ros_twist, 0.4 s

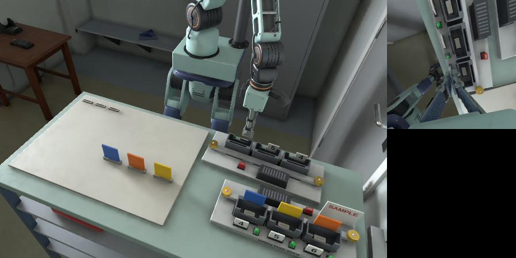R 361 274 965, 0 0 -100, 100 -9 0, 3. Base. Camera 1070 284 1616, -69 -20 -70, -32 95 5

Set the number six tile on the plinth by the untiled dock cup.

twist: {linear: {x: 0.001, y: 0.001, z: -0.021}, angular: {x: 0.00, y: 0.00, z: -0.01}}
gripper: {position: 0.000}
cmd_vel: {linear: {x: 0.000, y: 0.000}, angular: {z: 0.000}}
